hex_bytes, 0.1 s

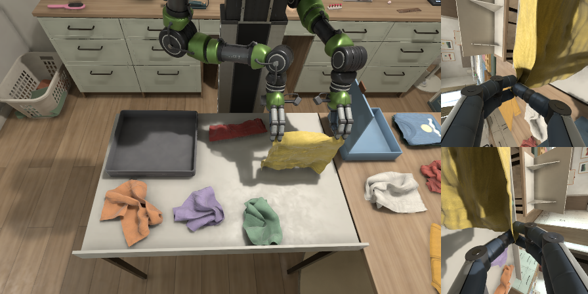R 197 647 474, 3 50 -87, 1 -87 -50, 0, tips 0 -3 146, 12 5 147, -12 5 147. L 408 644 482, 3 50 -86, -2 86 50, 0, tips 0 6 142, 12 -5 144, -12 -6 145. Base. Camera 868, 3 83 55, 100 -3 0

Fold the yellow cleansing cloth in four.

80981D88B8187F880AFFF8008008008008008008008008007FB7E088A7DB7FE805FFF800800800800800800800800800800800800
